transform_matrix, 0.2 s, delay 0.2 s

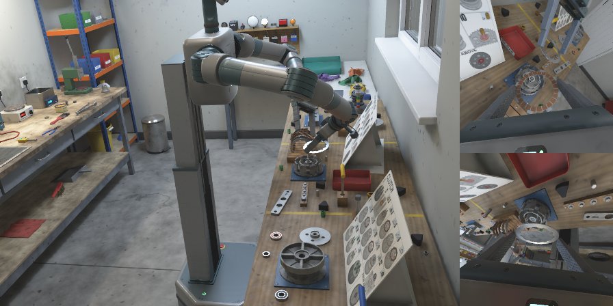R 486 -81 187, -48 51 -72, -57 -80 -18, 111. L 435 78 184, 10 -68 -73, -54 -65 53, 110. Base. Camera 543 -1889 953, -22 89 -40, 98 20 -10
right matrix: 0.663 -0.575 -0.480 0.486 -0.325 -0.798 0.507 -0.081 -0.674 -0.180 -0.716 0.187; gripper: 0.111
left matrix: 0.835 -0.543 0.095 0.435 -0.346 -0.651 -0.676 0.078 0.429 0.531 -0.731 0.184; gripper: 0.110
base: 0.000 0.000 0.000

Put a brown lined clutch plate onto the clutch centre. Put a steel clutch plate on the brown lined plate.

right matrix: 0.523 -0.678 -0.516 0.496 -0.479 -0.735 0.480 -0.107 -0.705 -0.004 -0.710 0.184; gripper: 0.099
left matrix: 0.351 -0.902 0.251 0.446 -0.621 -0.425 -0.659 0.008 0.701 0.075 -0.709 0.138; gripper: 0.099
